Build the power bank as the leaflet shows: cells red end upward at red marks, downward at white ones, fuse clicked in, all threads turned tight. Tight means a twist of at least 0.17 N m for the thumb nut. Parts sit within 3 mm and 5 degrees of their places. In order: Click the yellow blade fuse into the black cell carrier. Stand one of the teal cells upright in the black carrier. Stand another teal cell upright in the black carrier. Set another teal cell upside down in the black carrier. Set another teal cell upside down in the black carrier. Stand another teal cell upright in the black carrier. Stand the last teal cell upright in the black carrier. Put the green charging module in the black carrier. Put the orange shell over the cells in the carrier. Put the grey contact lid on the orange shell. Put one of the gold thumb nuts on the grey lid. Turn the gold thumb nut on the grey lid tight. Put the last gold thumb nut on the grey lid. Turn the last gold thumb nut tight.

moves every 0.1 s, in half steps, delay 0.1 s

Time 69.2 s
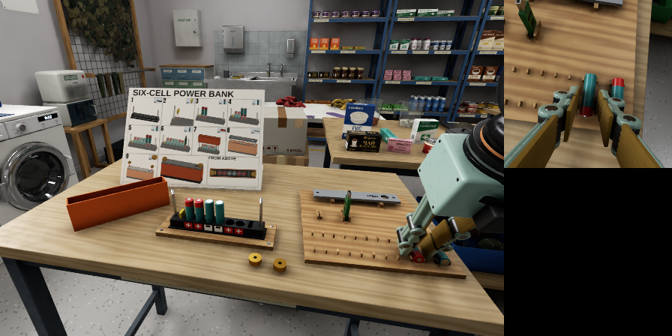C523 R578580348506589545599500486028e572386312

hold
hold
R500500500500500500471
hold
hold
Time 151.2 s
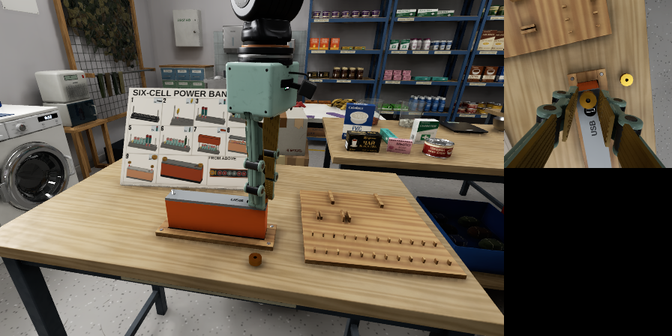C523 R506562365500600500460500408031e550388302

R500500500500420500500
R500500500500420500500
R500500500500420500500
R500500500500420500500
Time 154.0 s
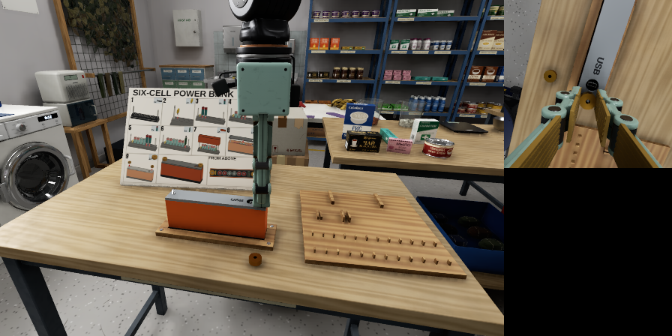C523 R506562365501600500502500600022e549388302

hold
R500500500500520500500
R500500500500554500504
R500500500500574500500
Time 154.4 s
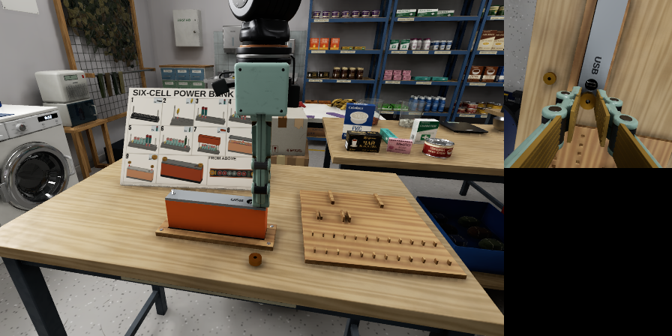C523 R506562365501600500522500598022e549388302

R500500500500578500500
R500500500500580500500
R500500500500580500500
R500500500500580500500
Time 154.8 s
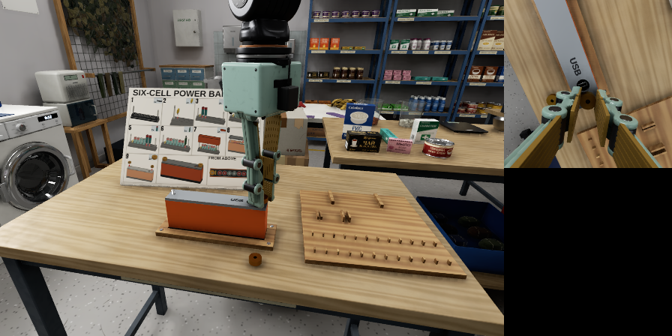C523 R506562365501600500569500572022e549388302

R500500500500578500500
R500500500500578500500
R500500500500578500500
R500500500500580500500
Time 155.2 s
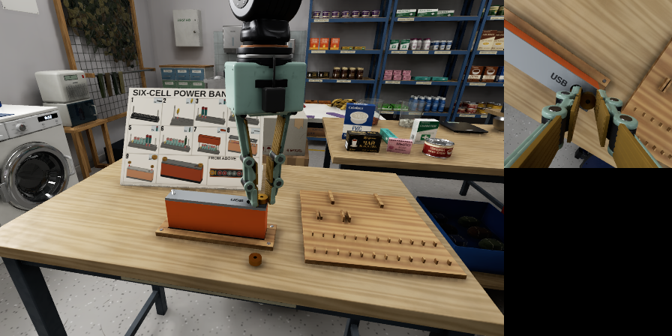C523 R506562365500600499599500512022e549388302

R500500500500580500500
R500500500500580500500
R498500501500578500500
R498500501500578500500
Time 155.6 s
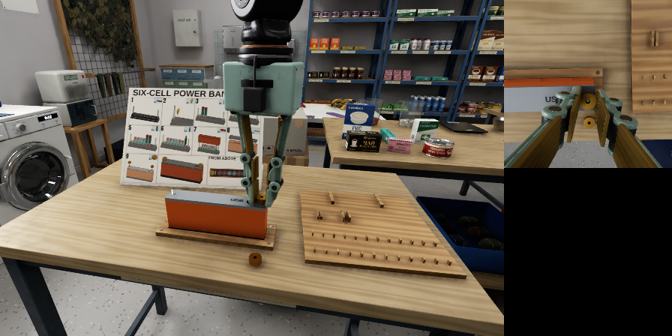C523 R506562365500600499591500459022e550388302

R500500500500580500500
R500500500500580500500
R500500500500578500500
R500500500500578500500
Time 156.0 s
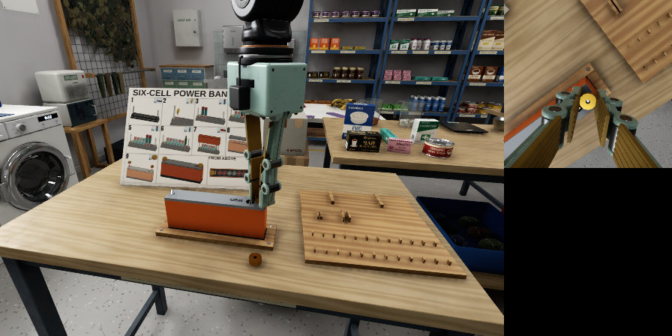C523 R506562365500600499551500414022e550388302

R500500500500580500500
R500500500500580500500
R500500500500580500500
R498500501500580500500
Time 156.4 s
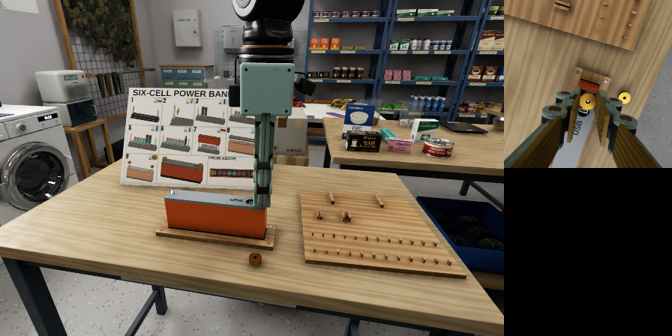C523 R506562365499600500492500400022e550388302

R498500501500570500500
R498500501500540500500
R501500502500514500500
hold
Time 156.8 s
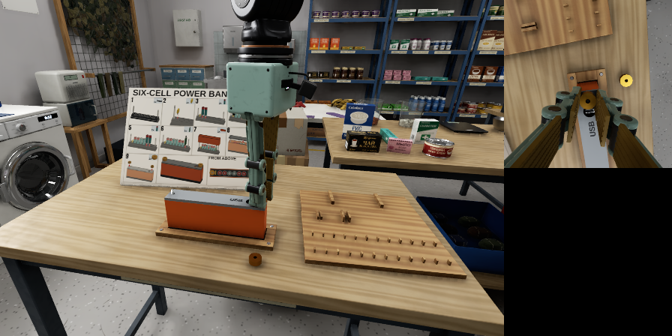C523 R506562365500600499455499411022e550388302

hold
R500500500502504499511
hold
hold
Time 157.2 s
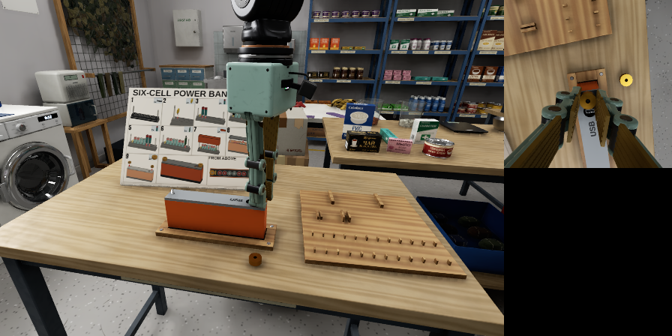C523 R506562365500600500454500411022e550388302

hold
hold
hold
hold
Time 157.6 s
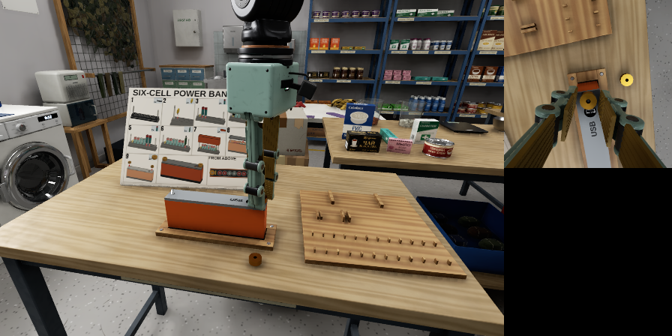C523 R506562365500600500454500411033e550388302

hold
R500500500
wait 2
R499466498501498502504
R499436492503494501500
R497436469503484503500
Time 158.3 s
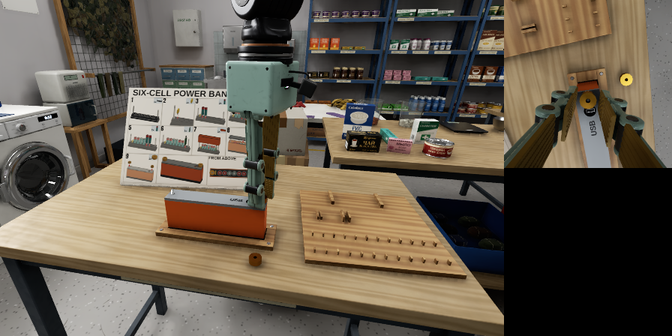C523 R506560365499600500454500411033e551386301

R491466446503476501500
R490510436502470499500
R490546438499468498500
R493578451497468497500
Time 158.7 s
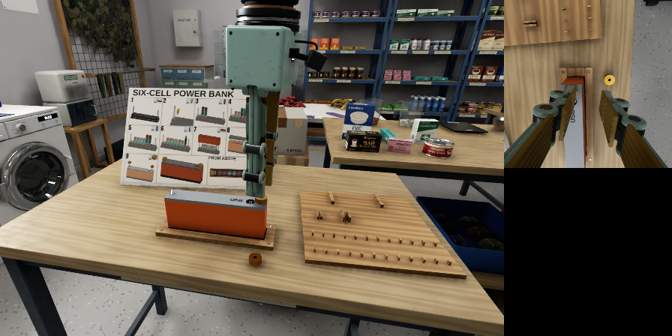C523 R504552355497600503469502405037e551377292

R495586462494472496500
R495588474495480498500
R500582487497486499500
R501548496
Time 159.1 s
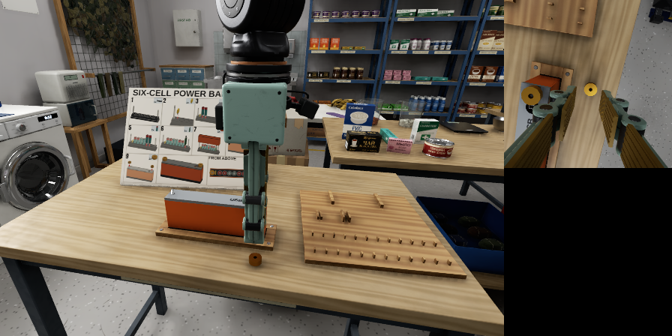C523 R503572346500600500491500400037e541390297

R499514498
hold
hold
R500516500
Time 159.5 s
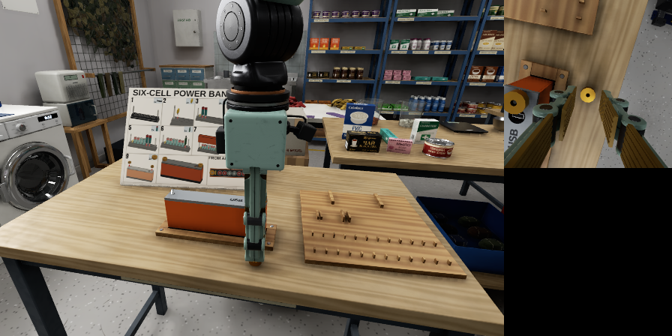C523 R503576346500600500493500400037e541391298

R500532500
R500536500
R500522500500502500500
R500510500
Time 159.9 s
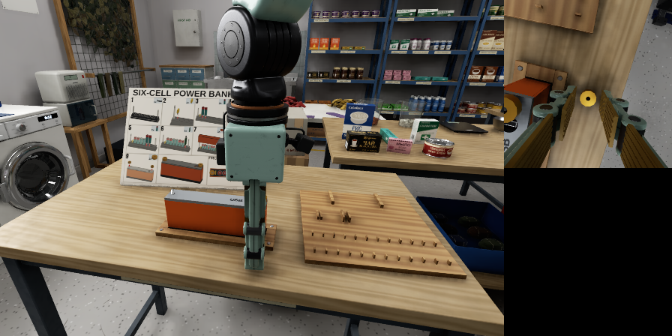C523 R503582346500600500492500400037e539395300

hold
hold
hold
R500500500500500500462
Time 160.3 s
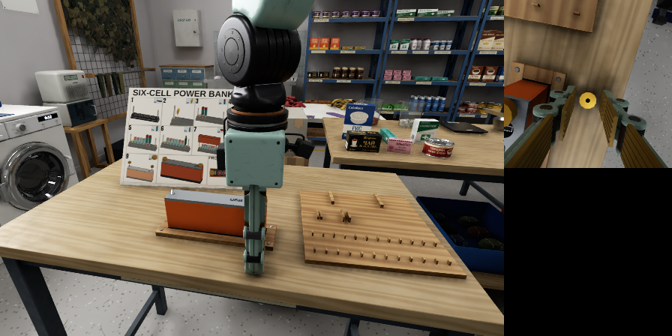C523 R503583346500600500492500400037e539396301

hold
hold
hold
hold
hold
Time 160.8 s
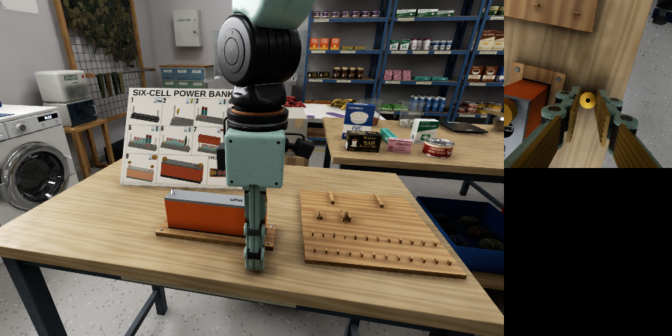C523 R503583346500600500492500400022e539396301

hold
hold
R496472501500496500500
R493440505500490500500
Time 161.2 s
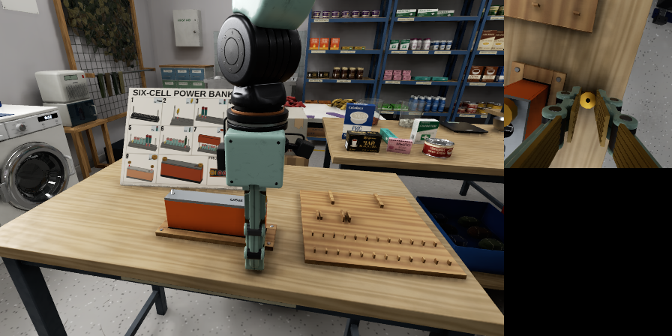C523 R503583346500600500492500400022e539396301

R483418510500484500500
R469418520501480502500
R456420526503476501500
R446426534503472501500
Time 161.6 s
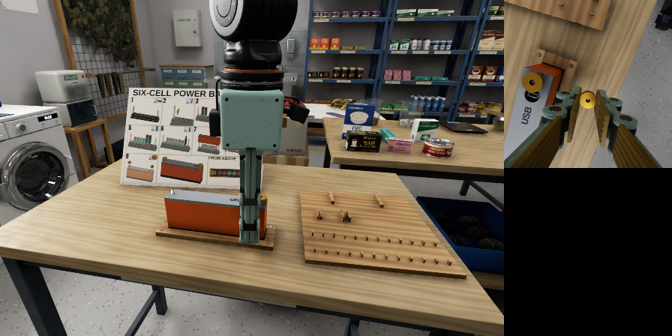C523 R498565349499600501505501400022e543384293

R438436539502468499500
R433446543500468500500
R427454545501468502500
R426462548503466503500
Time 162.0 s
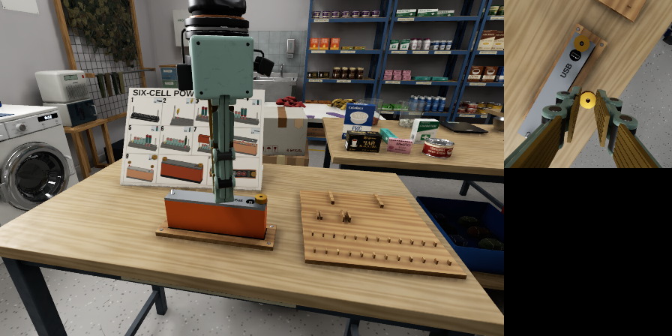C523 R484551358499600501529501404022e540386292

R422474549503468503500
R418488550503470503500
R420514550503474501500
R431540544503476501500
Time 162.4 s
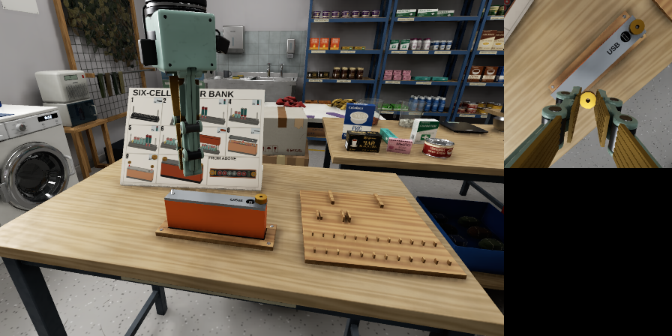C523 R469546367499600501549501413022e534393295

R453560529500482500500
R479562514500482500500
R493540505501460502500
R498514501501434504500
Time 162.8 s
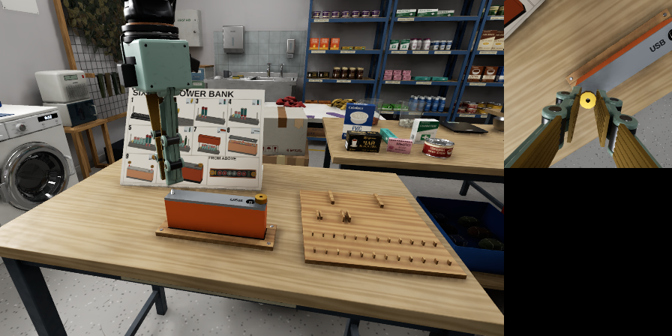C523 R459557374501600499566499424022e526410301

R500500500501424502500
R502500499500422500500
R500502500500422500500
R500502500500422500500
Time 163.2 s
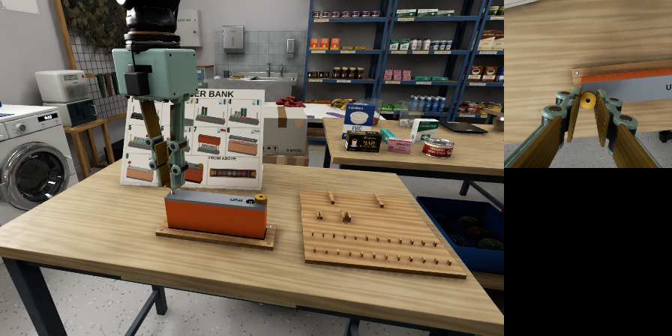C523 R459558374500600500597500474022e526410301

R500500500500422500500
R500500500500422500500
R500500500500422500500
R500500500500422500500
